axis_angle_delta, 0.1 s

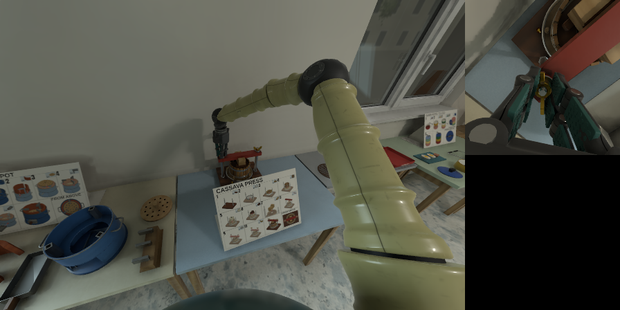R 886 -55 233, 1 1 -100, -78 -63 -1, 18. Base. Camera 137 -12 778, 79 -11 -60, -14 -99 0

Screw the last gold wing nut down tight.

position: -0.2 -0.2 0.1; rotation: -0.06 0.01 -1.00 2.1; gripper: 0.0
base: 0.0 0.0 0.0
